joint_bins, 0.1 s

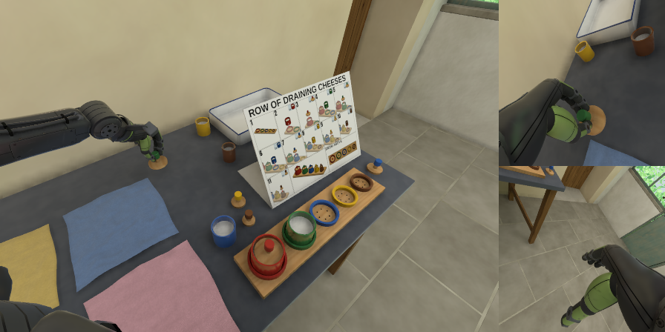R joints -44 40 92 114 87 -99 -26, 156 -568 191, 0 0 -100, 100 0 0, 96, tips 15 -12 123, 21 106 124, 4 106 125, -13 107 122, -28 104 102. L joints 101 79 -115 96 69 -43 37, 505 464 101, 1 -1 -100, -99 -15 -1, 15, tips 15 -32 124, 23 -62 125, 7 -62 125, -10 -42 57, -22 -42 51. Torso joints 403. Base. Head 18 45. Camera 97 26 575, 67 22 -71, 31 -95 0

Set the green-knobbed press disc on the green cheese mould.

128 128 128 128 128 128 128 255 128 128 128 128 128 128 128 128 128 128 128 128 128 128 128 134 128 127 142 121 118 142 1 128 127 129 128 128 128 128 128 128 128 127 127 128 128 128 128 128 128 128 128 128
